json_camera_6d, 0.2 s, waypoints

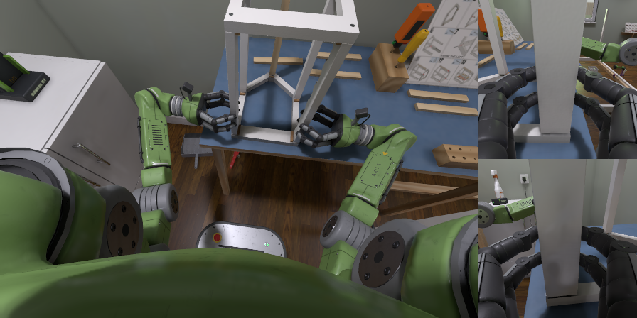R 185 -104 552, -97 -21 9, 23 -87 43, 32, tips 19 -25 144, 18 24 145, -18 24 145, -18 -24 144. L -16 -135 564, 99 14 -5, -15 89 -43, 35, tips 19 26 145, 18 -25 146, -18 -28 146, -18 26 145. Base. Camera 549, 0 -44 -90
{"right": {"position": [0.185, -0.104, 0.552], "rotation": [0.011, -0.444, -0.896, 0.234, -0.870, 0.434], "gripper": 0.032, "thumb": [0.019, -0.025, 0.144], "index": [0.018, 0.024, 0.145], "middle": [-0.018, 0.024, 0.145], "ring": [-0.018, -0.024, 0.144]}, "left": {"position": [-0.016, -0.135, 0.564], "rotation": [0.017, -0.434, -0.901, -0.147, 0.890, -0.432], "gripper": 0.035, "thumb": [0.019, 0.026, 0.145], "index": [0.018, -0.025, 0.146], "middle": [-0.018, -0.028, 0.146], "ring": [-0.018, 0.026, 0.145]}, "base": [0.000, 0.000, 0.000]}

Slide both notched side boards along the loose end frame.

{"right": {"position": [0.188, -0.105, 0.551], "rotation": [0.012, -0.436, -0.900, 0.257, -0.869, 0.424], "gripper": 0.017, "thumb": [0.018, 0.001, 0.134], "index": [0.018, -0.014, 0.126], "middle": [-0.018, -0.014, 0.125], "ring": [-0.018, 0.013, 0.127]}, "left": {"position": [-0.017, -0.136, 0.563], "rotation": [0.009, -0.435, -0.900, -0.138, 0.891, -0.432], "gripper": 0.020, "thumb": [0.018, -0.002, 0.133], "index": [0.018, 0.012, 0.127], "middle": [-0.018, 0.013, 0.126], "ring": [-0.018, -0.014, 0.126]}, "base": [0.000, 0.000, 0.000]}
